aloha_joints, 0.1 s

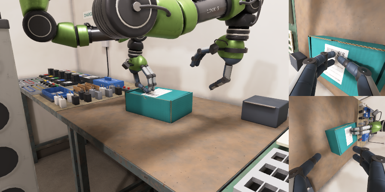R joints 13 0 104 5 -104 -99, 453 -195 187, 2 71 -71, 2 71 71, 80, tips 0 -49 145, 12 48 147, -12 48 147. L joints -21 -4 97 -9 -98 -62, 419 44 105, 7 -50 -86, -12 86 -50, 5, tips 0 10 145, 12 -12 146, -12 -12 147. Torso joints 807. Base. Camera -135 -575 299, 63 73 -26, 75 -66 -3
[-0.364, -0.073, 1.699, -0.151, -1.708, -1.082, 0.04, 0.000, 0.010, 0.145, 0.012, -0.012, 0.146, -0.012, -0.012, 0.147, 0.219, -0.006, 1.807, 0.089, -1.816, -1.736, 0.63, 0.000, -0.049, 0.145, 0.012, 0.048, 0.147, -0.012, 0.048, 0.147, 0.807, 0.000, 0.000, 0.000]

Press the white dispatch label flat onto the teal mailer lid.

[-0.362, -0.073, 1.695, -0.153, -1.707, -1.083, 0.10, 0.000, 0.017, 0.147, 0.012, -0.012, 0.147, -0.012, -0.012, 0.147, 0.218, -0.006, 1.807, 0.089, -1.817, -1.735, 0.63, 0.000, -0.049, 0.146, 0.012, 0.048, 0.147, -0.012, 0.048, 0.147, 0.807, 0.000, 0.000, 0.000]
